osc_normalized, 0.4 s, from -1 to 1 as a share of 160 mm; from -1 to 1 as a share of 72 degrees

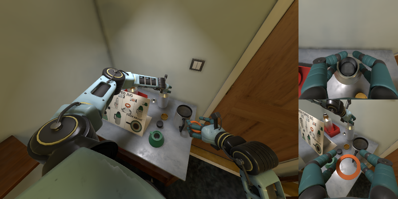R 448 48 316, 46 67 -58, 82 -57 0, 53, tips 19 -35 131, 19 34 131, -19 35 131, -19 -35 131. L 705 374 197, 68 19 -71, 27 -96 1, 10, tips 19 17 128, 19 -9 126, -19 -31 131, -19 31 131. Base. Head 40 45. Camera 116 54 732, 54 45 -71, 64 -76 0

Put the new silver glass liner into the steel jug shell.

[0.003, 0.001, -0.001, 0.000, 0.000, 0.000, 0.05, 0.000, 0.000, 0.000, 0.000, 0.000, 0.000, 0.000, 0.000, 0.000, 0.000, 0.000, 0.000, 0.003, 0.003, 0.051, 0.000, 0.000, 0.000, 0.33, 0.000, 0.000, 0.000, 0.000, 0.000, 0.000, 0.000, 0.022, 0.001, 0.000, -0.018, 0.001, 0.000, 0.000, 0.000, 0.000, 0.000]
